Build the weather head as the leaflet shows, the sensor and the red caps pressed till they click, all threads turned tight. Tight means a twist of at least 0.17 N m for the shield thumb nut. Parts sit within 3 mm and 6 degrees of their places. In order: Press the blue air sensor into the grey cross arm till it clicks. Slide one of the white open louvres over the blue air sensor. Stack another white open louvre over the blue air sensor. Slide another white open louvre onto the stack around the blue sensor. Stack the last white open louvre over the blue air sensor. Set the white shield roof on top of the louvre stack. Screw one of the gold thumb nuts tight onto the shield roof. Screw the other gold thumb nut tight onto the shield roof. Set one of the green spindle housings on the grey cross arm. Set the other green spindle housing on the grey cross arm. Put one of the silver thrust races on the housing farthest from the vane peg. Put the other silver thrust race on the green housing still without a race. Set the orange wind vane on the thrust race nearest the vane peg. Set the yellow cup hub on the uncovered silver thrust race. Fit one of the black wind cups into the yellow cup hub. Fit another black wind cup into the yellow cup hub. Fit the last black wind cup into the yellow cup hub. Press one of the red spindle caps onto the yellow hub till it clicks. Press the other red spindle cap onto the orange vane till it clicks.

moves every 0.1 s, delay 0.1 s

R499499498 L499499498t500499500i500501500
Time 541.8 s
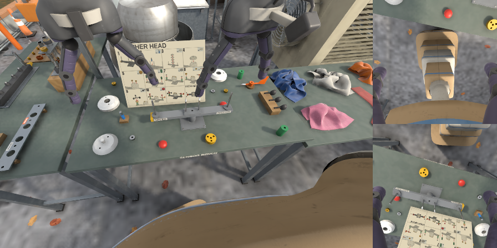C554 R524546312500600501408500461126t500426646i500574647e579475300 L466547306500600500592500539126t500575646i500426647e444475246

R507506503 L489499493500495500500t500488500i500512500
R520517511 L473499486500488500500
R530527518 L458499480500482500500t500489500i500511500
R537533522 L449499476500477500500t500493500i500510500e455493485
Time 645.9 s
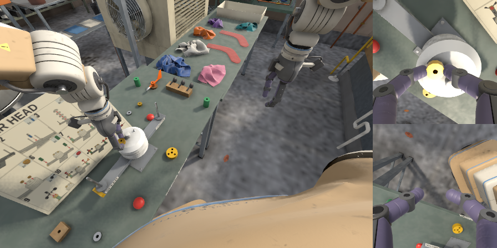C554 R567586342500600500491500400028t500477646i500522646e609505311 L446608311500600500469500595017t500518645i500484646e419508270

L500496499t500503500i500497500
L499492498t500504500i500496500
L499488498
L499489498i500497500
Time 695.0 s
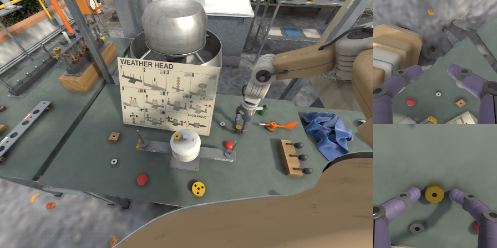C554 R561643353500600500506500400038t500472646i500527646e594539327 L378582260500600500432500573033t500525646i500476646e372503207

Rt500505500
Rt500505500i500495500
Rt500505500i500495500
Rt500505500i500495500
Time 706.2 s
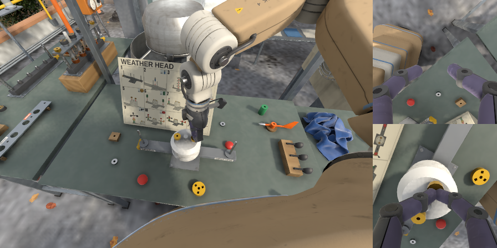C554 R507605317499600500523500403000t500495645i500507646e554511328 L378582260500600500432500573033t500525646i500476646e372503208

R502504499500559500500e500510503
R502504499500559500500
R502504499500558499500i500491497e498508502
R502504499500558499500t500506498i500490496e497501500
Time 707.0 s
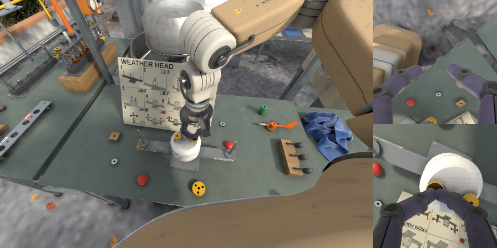C554 R507605317500600500401500487000t500495645i500506646e554513329 L378582260500600500432500573033t500525646i500476646e372503208

R502504499500558500500t500510495i500484492e498499499
R502503499500554500500e500503501
R502499499500535500500
R502495499i500484493
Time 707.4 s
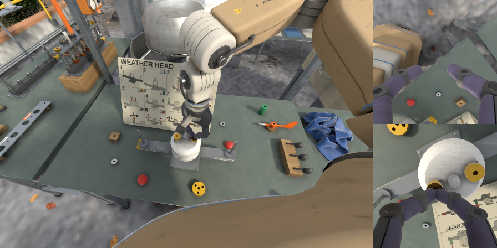C554 R507605317500600500422500562000t500495645i500506646e554513329 L378582260500600500432500573033t500525646i500476646e372503208

R501495499
R501496499500501500500
hold
Ri500484492
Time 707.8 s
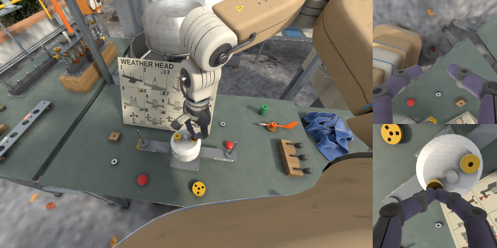C554 R507604316500600500430500572000t500495645i500506646e555512328 L378582260500600500432500573033t500525646i500476646e372503207

R502499499500496500500
R501500499500477501500
R501499499500456501500t500508497i500488494
R502499500500446501500t500502499i500496498e498493497
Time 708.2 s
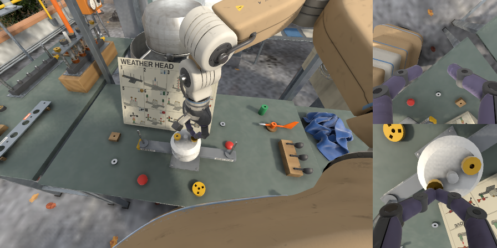C554 R507604316500600500421500562000t500495645i500506646e555512328 L378582260500600500432500573033t500525646i500476646e372503208

R502499500500444500500t500502499
R501499499500443500500t500502499
R501499499500444501500i500496498
R502499499499443501500e499494497
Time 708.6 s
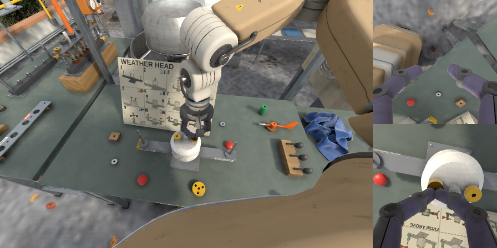C554 R507604316500600500401500485000t500494646i500507646e554510327 L378582260500600500432500573033t500525646i500476646e372503208

R502499499500444500500
R501499500500444500500
R501499499500444501500
R501499499500444501500t500502499e498493497
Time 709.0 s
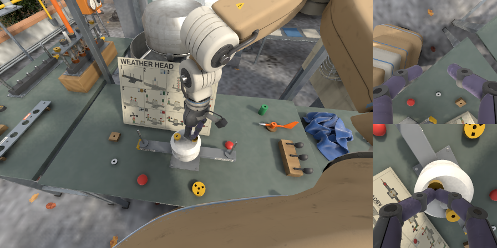C554 R507604316500600500445500416000t500494646i500507646e554507326 L378582260500600500432500573033t500525646i500476646e372503208

R502499500500443500500
R502499499500444500500i500497499
R501499499500443501500
R502498499500443501500e497493496
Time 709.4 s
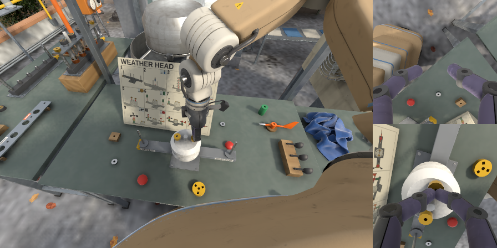C554 R507604316500600500525500403000t500493646i500507646e553505325 L378582260500600500432500573033t500525646i500476646e372503208

R502498500500444500500
R502499499500443500500
R501499499500444501500
R501499500500445501500e496494495
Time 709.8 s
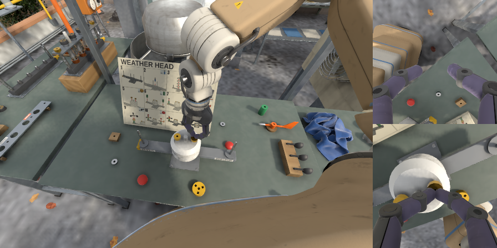C554 R507604316500600500589500455000t500493646i500507646e552502323 L378582260500600500432500573033t500525646i500476646e372503208

R502499500500443500500i500496498
R502499499500442500500
R501499499499444500500
R501499499499445501500
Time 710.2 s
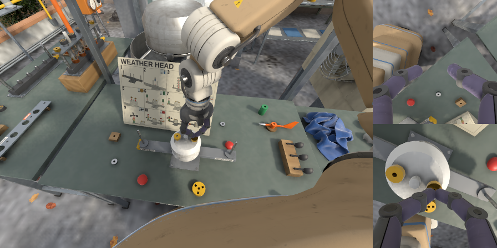C554 R507604316500600500593500536000t500493646i500507646e551499321 L378582260500600500432500573033t500525646i500476646e372503208

R502499499500444501500e500501501
R502499499500443501500
R502499500500444500500
R501498500500443500500i500497499
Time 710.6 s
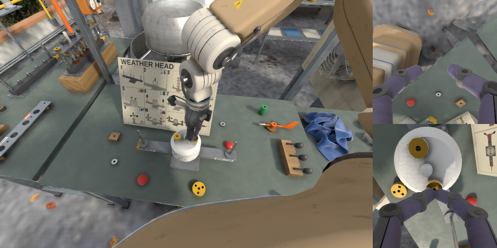C554 R507604316500600500537500593000t500493646i500507646e550499321 L378582260500600500432500573033t500525646i500476646e372503208

R501499499499448501500
R501504499499467501500
R502508499500488500500
R502506499
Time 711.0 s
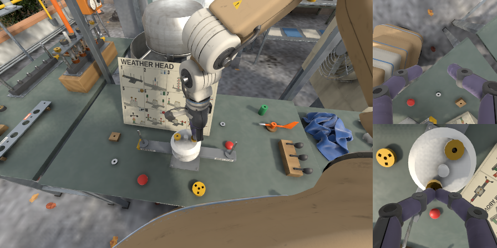C554 R507605316500600500468500595000t500493646i500507646e550498320 L378582260500600500432500573033t500525646i500476646e372503208

Rt500504498i500494497
Rt500508496i500488494
Rt500510495i500484493
R502503500500504500500t500510496
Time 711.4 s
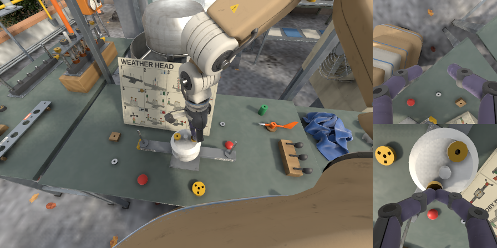C554 R507605317500600500467500594000t500494645i500506645e549498321 L378582260500600500432500573033t500525646i500476646e372503208

R502503500500523500500e498503501
R502503500500545500500t500510496
R502503500501555500500i500485493
R502504500501557499500t500511496i500484493
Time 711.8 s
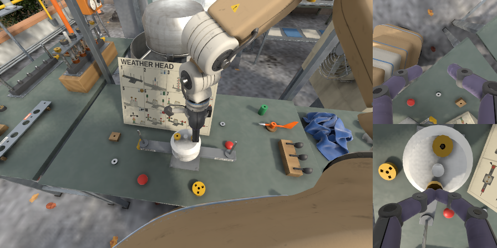C554 R507605317500600499509501600000t500494645i500506645e549498321 L378582260500600500432500573033t500525646i500476646e372503208

R502504500500557499500
R502504500500558500500e501509505
R502504500501559500500
R502504500501559499500
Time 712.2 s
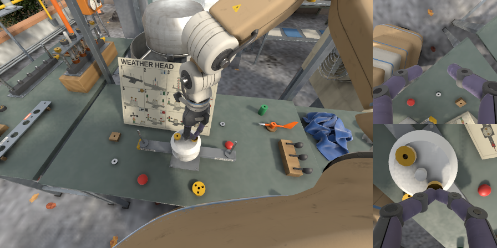C554 R507605317500600499579501561000t500495645i500506646e551501323 L378582260500600500432500573033t500525646i500476646e372503208

R502504501500559499500
R502504501500557499500
R502504500501558499500e499510504
R502504500501558499500e499508503
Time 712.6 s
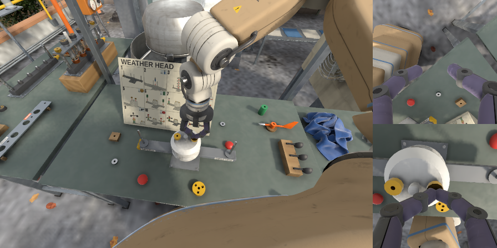C554 R507605317500600499598500481000t500495645i500506646e553505325 L378582260500600500432500573033t500525646i500476646e372503209

R502504500500558500500e499508503
R502504500500558500500
R502504500500558499500
R502504500500558499500
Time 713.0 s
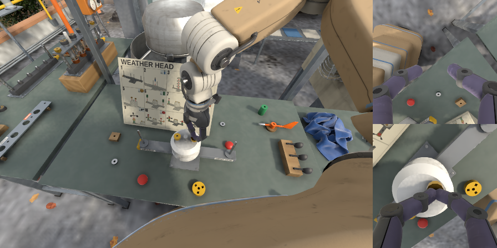C554 R507605317499600500552500415000t500495645i500506646e553507326 L378582260500600500432500573033t500525646i500476646e372503208

R502504500500558499500
R502504500500557500500e499508502
R502504500500558500500
R502504500500557499500
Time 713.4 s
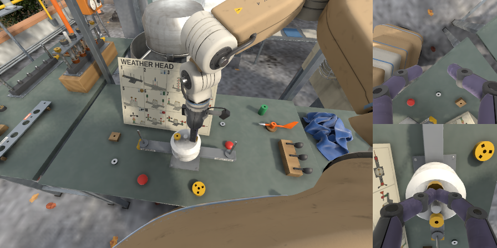C554 R507605317499600500471500404000t500495645i500506646e554509328 L378582260500600500432500573033t500525646i500476646e372503208

R502504500500558499500
R502504500501558499500
R502504500501557500500e499507502
R502504500500558500500
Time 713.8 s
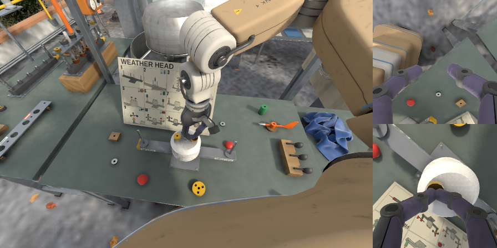C554 R507605317500600500410500457000t500495645i500506646e554513329 L378582260500600500432500573033t500525646i500476646e372503208

R502504500500558500500
R501504500500558499500e498502501
R501504500500558500500e497498499
R502503500500554500500e498503500
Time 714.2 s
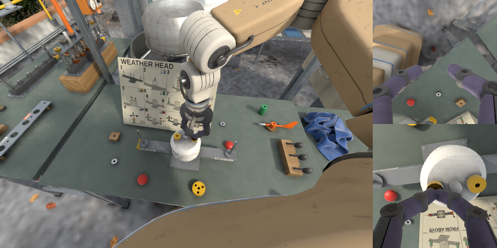C554 R507605317500600500408500538000t500495645i500506646e554514329 L378582260500600500432500573033t500525646i500476646e372503208

R502499500500535500500
R502495499500514500500
R501495499
hold
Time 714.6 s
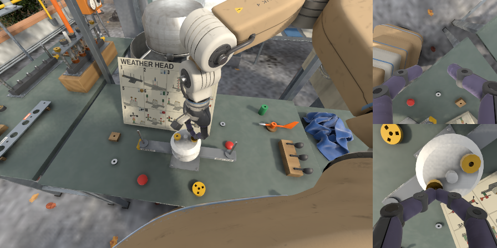C554 R507604316500600500431500572000t500495646i500506646e555513328 L378582260500600500432500573033t500525646i500476646e372503208

hold
hold
R502499499500477500500
R502499499500454501500
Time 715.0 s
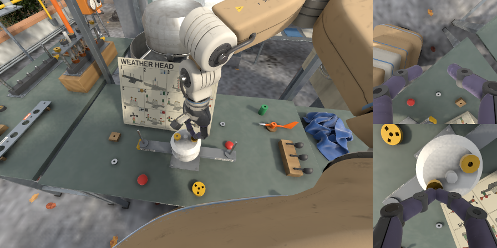C554 R507604316500600500429500570000t500495646i500506646e555513329 L378582260500600500432500573033t500525646i500476646e372503208

R501499499500444501500t500508496i500487494e498493497
R501499500500444500500t500502499i500496498
R501498499500443500500t500501499
R502498500500443501500i500496498
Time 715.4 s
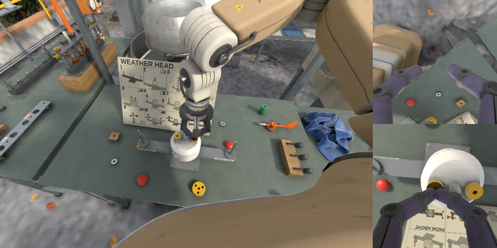C554 R507604316500600500400500495000t500494646i500507646e554510327 L378582260500600500432500573033t500525646i500476646e372503208

R502499500500445501500i500496498e499494498
R502500499500443501500
R501499499500444500500
R501499499500443500500e496493496
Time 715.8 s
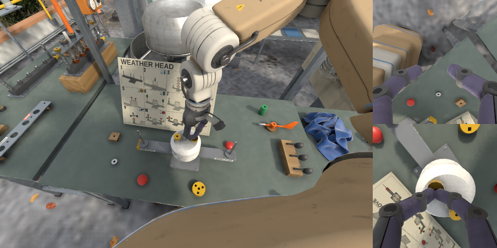C554 R507604316500600500437500423000t500493646i500507646e554508327 L378582260500600500432500573033t500525646i500476646e372503208

R501499499500444500500
R502499500500445501500
R502499500500443501500
R502499499500444500500e496493496
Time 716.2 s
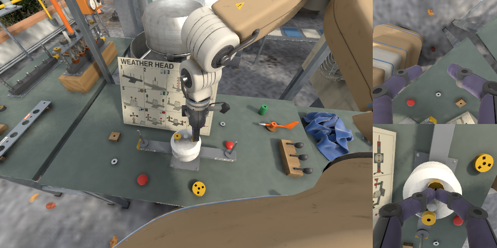C554 R507604317500600500515500401000t500493646i500507646e553505325 L378582260500600500432500573033t500525646i500476646e373503208

R502499499500444500500
R501498499500444500500
R501499499500444500500
R501499499499442501500t500502499e496493496
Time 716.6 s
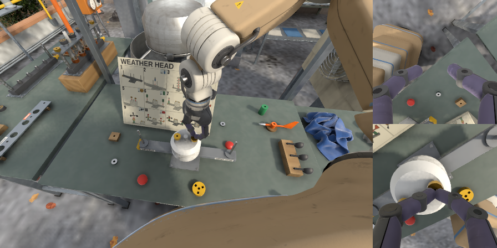C554 R507604316500600500583500444000t500493646i500507646e552503324 L378582260500600500432500573033t500525646i500476646e372503208

R502499500499443501500i500497499
R502499500500444501500
R501499499500444501500
R501498499500444501500
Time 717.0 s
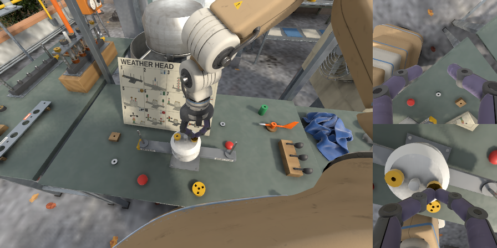C554 R507604317500600500597500525000t500493646i500507646e551500322 L378582260500600500432500573033t500525646i500476646e372503208

R502499499500443500500
R502499499500444500500e498501500
R501499499500444501500
R501499500500444501500
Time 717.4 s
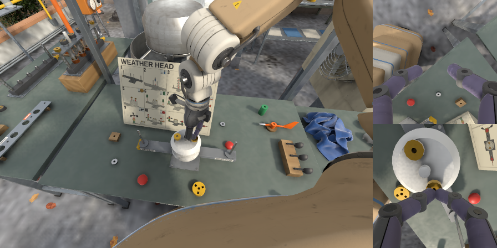C554 R507604316500600500547500589000t500493646i500507646e550499321 L378582260500600500432500573033t500525646i500476646e372503208

R502499500500443500500
R502499499500447500500
R502504499499466500500e495499498
R501507499
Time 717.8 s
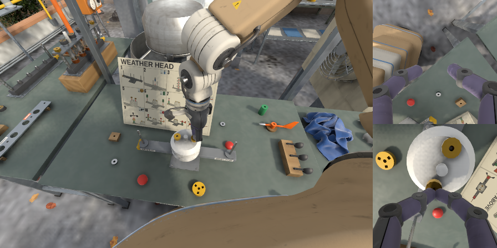C554 R508604316500600500471500596000t500493646i500507646e549497320 L378582260500600500432500573033t500525646i500476646e372503208

R501505500500498500500
R501504499t500506497i500491496
Rt500510495i500485493
Rt500511495
R501504500500504500500i500485493
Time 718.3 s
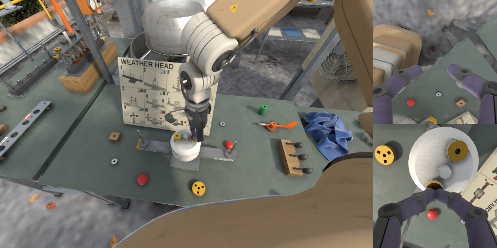C554 R507605317501600500466500594000t500494645i500506646e548497320 L378582260500600500432500573033t500525646i500476646e372503208

R501503499500524500500
R501503499500545500500
R502503499501555500500t500510496i500485493
R501503499501558500500t500511496i500484493e502509506
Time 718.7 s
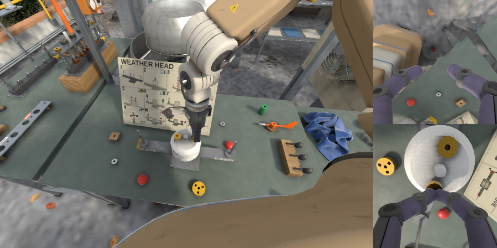C554 R507605317501600500498500600000t500494645i500506645e549499321 L378582260500600500432500573033t500525646i500476646e372503208

R501503500500558500500
R501504500500558500500
R501504500501558500500e500509504
R501504500501557499500e498507503
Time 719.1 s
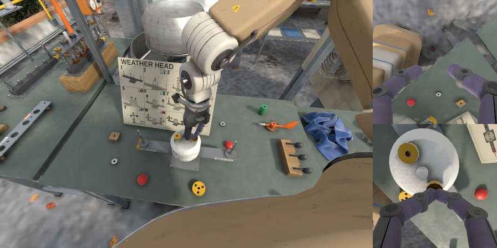C554 R507605317500600499573500568000t500495645i500506646e551502324 L378582260500600500432500573033t500525646i500476646e372503208

R501504501500558499500
R501504501500558500500
R502504501501558500500
R502504500501559499500t500507497i500487495e499509504
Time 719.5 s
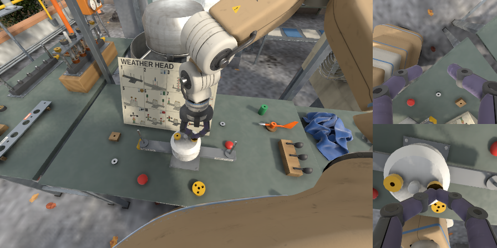C554 R507605317500600499600500493000t500496645i500506646e552504325 L378582260500600500432500573033t500525646i500476646e372503209

R502504500500558499500t500504498i500491497e499508503
R502504500500558500500e501509504
R502504500500557500500
R502504500501559499500t500505498
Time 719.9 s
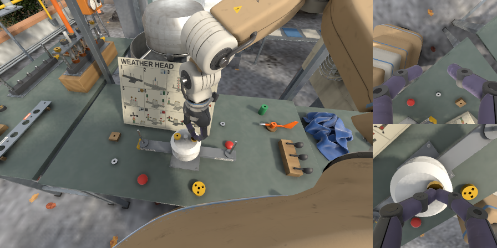C554 R507605317500600500561500421000t500495645i500506646e553507326 L378582260500600500432500573033t500525646i500476646e372502208

R502504500500558499500t500506498i500489496
R502504500500558500500t500507497i500488495
R502504500500557500500i500487495e499507502
R501504500500558499500t500505499i500491497
